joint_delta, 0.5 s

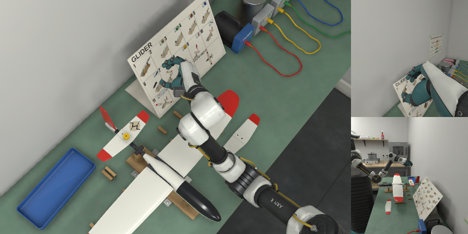R joints 41 20 105 -15 -85 74, 593 -424 398, 76 2 -65, 24 -94 26, 36, tips 15 22 124, 24 72 125, 6 73 125, -10 41 66, -22 38 60. Torso joints 417. Base. Camera 288 134 1441, 18 -39 -90, -87 -48 3

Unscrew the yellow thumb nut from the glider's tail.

R503331397299515342496t500502500i500497500m500497500r500500500l500501499 B500500500
